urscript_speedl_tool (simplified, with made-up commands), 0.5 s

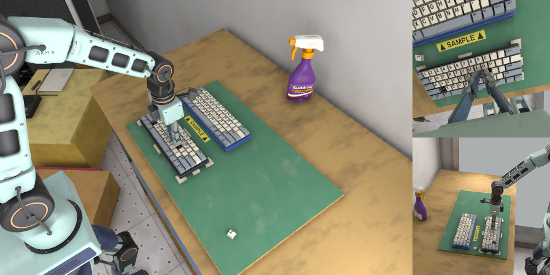R -160 721 595, 0 100 1, 55 1 -84, 16. Base. Camera 1754, -6 77 63, 100 8 0

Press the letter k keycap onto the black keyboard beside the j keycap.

speedl(in_tool([0.001, 0.000, 0.002, 0.00, 0.00, 0.00]), a=5)
rq_move(215)
set_base([0.000, 0.000, 0.000])
